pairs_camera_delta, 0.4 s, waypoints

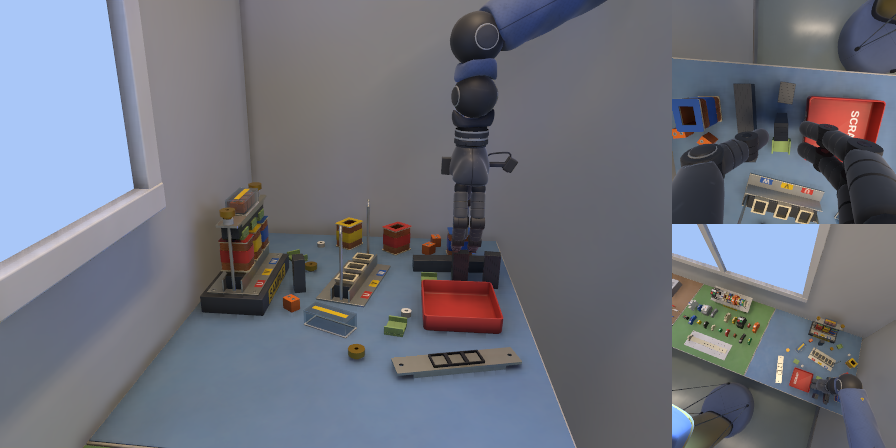R 245 23 1019, 1 94 34, -13 33 -93, 38, tips 0 -31 177, 15 29 178, -15 29 178. Base. Camera 1322, -1 -94 -34

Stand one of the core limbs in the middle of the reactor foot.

position x=-1 y=+29 z=+15 rotation rx=+0.1 ry=-2.8 rz=-1.4 grip=+1 thumb thumb_x=+0 thumb_y=+0 thumb_z=+0 index index_x=+0 index_y=+1 index_z=+0 middle middle_x=+0 middle_y=+1 middle_z=+0 | base forward=+0 left=+0 turn_left=+0.0
